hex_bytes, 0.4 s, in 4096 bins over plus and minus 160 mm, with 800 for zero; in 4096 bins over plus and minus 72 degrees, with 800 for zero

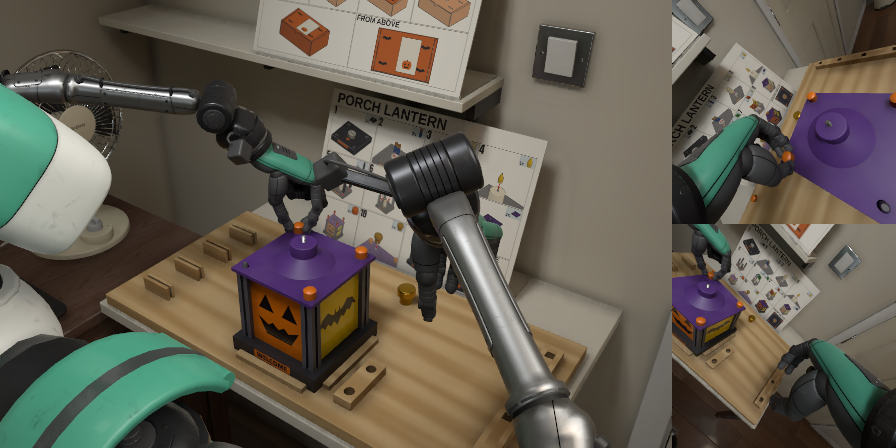R 108 439 581, 0 100 0, 42 0 91, 40, tips 15 19 124, 24 74 126, 7 74 125, -10 40 66, -21 39 60. L -62 536 891, 0 100 0, -97 0 -22, 10, tips 15 -35 124, 24 -60 126, 6 -60 125, -9 -40 63, -21 -39 56. Base. Camera 1556, 0 52 86, 100 0 0

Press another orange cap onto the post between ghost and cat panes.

80080080080080080095D8008008008008008008008008008008008008008008008007FF7E3800800800FFF80080080080481380480380D8038018027DD7F98017EB800800800
